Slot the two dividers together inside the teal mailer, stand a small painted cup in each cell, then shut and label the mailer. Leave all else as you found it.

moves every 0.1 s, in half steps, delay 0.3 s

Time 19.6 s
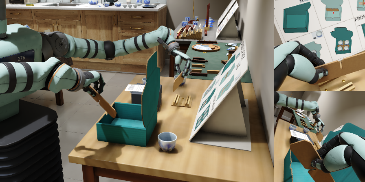C523 R464594461509588547568460561000t512534604i517543605m504544605e394552375 L542606543487584448404502528000t513466603i518457606m504456605e460593599

R493506486471480486500 L413492430
R493506486471482486500 L419500423
R494506484469482486500 L425506416499500502500
R494506484468480488500 L430510412e526484486
R493508486470480488500e508482510 L437512407501498502500e544482472
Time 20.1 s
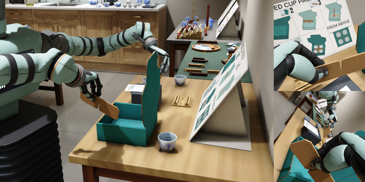C523 R463596457515596523551473582000t512534604i517543605m504544605e395550377 L517599528487584447405504530000t513466603i518457606m504456605e451591606

R493510486472482487500 L444514405e555482463
R493508486476484488500 L451514403499498502500e566494445
R492506490480488491500 L456514406501496504500e570516427
R495500495489494495500 L466510423
R496496499496498499500 L477504444
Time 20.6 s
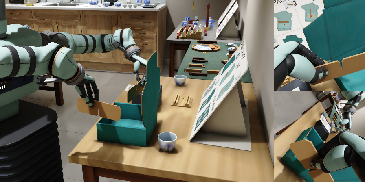C523 R463599452526597499532493594000t513534604i517544605m504544605e396545379 L500603504486584448404502529000t513466603i518457606m505456605e459586602

L487500472500500500500
hold
hold
hold
R498498499 L498508499498490493500
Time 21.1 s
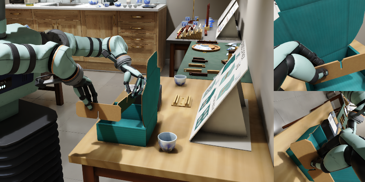C523 R462600450530595491526501596000t513534604i517544605m504544605e396543380 L492607486486585449404500527000t513466603i518457606m505455605e472590587

R501498502 L498520499495482488500
R512500518502500501500 L496538499493480486500
R527504538502500499500 L496552499495482488500
R544506561504500499500 L498562501498488493500t505474486i497522488m500510495
R555504576506500500500 L498562501
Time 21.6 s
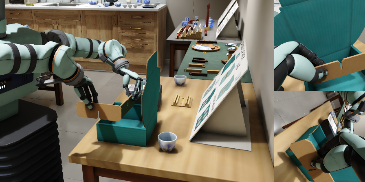C523 R463600451529595492526500596000t513534604i517544605m504544605e396543380 L493610486495584446402506518000t513466603i518457606m505455605e471593587

R553504576507498498500 L498548501
R548506568507498496500e554520553 L496530499
R541512556509500496500e544526545 L496512499
R536518544509500496500e536532536 L496502499
R527526530509500496500
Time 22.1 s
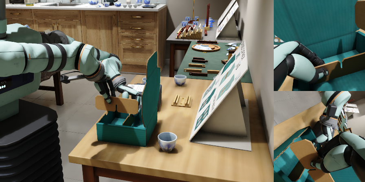C523 R476603469529596496526496597000t513534604i517544605m504544605e411547391 L493625486502583444401510511000t514466603i518458606m506456605e465606586

R517532515507500498500
R507520506505500497500
hold
hold
hold
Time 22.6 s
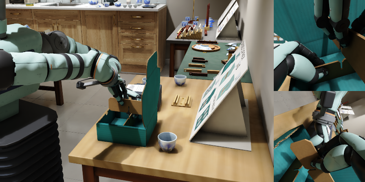C523 R485609478530595503525489596000t513534604i517544605m504544605e420554400 L493627486502583444401510511000t514466603i518458606m506456605e464607587

R498510499496498499500 L496494499501496502500t505474486m498510494
R499524502494498500500 L496492499505494505500
R499528502 L496494499505496505500
R498526499 Lt504480490i498517491m499508495
R496526499 Lt501493498i499506498m500503499
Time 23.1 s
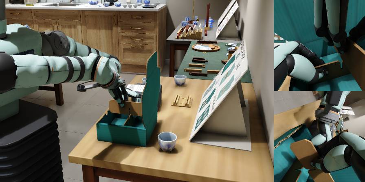C523 R485612478531595502524490596000t513534604i517544605m504544605e420556400 L492626486502583445401509509000t514466603i518458606m506456605e465608586

R496528499 Lt500501500i500499500m501499500
R496532499 Lt500501500i501499500m501498500
R496534499 L498494499t500501500i501496501m501498500
R498530501 L498480506t500501499i500496500m500497500
R498524501t505522489i499484492m500491495 L501464513t500504499i500491499m500494500
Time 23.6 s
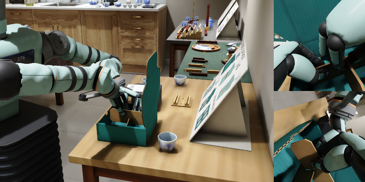C523 R485621478531595501524491597000t513534604i517544605m504544605e422560401 L492626486501584446401507508000t513469604i518457606m506455605e466607585

R496510499t502508498i500494498m500497499 L503448519t500508500i500487498m499492500
R496502499t500499500i500501500m500501500 L504440524t500507501i500488499m498494500
Rt500499500i500501500 L503448519t500503501i500494500
Rt500499500i500502500m500502500 L503462513
Rt500498500i500502500m500503500 L500480506m499499500
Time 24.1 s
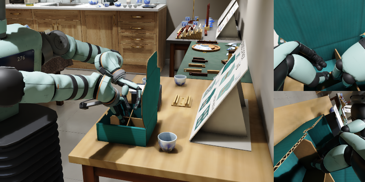C523 R485627478531595501524491597000t513534604i517544605m504544605e422565402 L493620489501584446401507508010t513473603i518451605m506449605e467602587

Rt500495500i500507500m500506500
Rt501491500i500509500m500508500 Li500501500
R496496499t501493500
Rt500496500i500504500
L498496499
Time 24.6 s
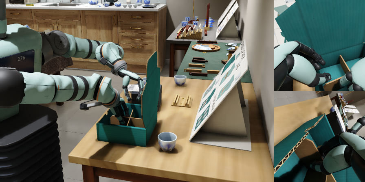C523 R485627478531595501524491597007t512529605i518549606m504549605e423565402 L494612492501584446401507508018t513476604i518445605m504446605e468594591

R494484498m499500500e499486502 L503494511504502501500t499506500i500494500m500494500
R492464500e498472499 L512494534510506503500t499512500i500488500m500488500
R488440499500504500500t500495500i500505500m500505500e490460491 L522492559515510504500t500517500i500484500m500484500
R483420495504508499500t500490500i500510500m500511500e485454486 L533490579521514507500t500518500i500482500m500483501
R481418485509514498500t500485500i500515500m500515500e475446477 L545484588523514506500t500518500i500483500m500483500
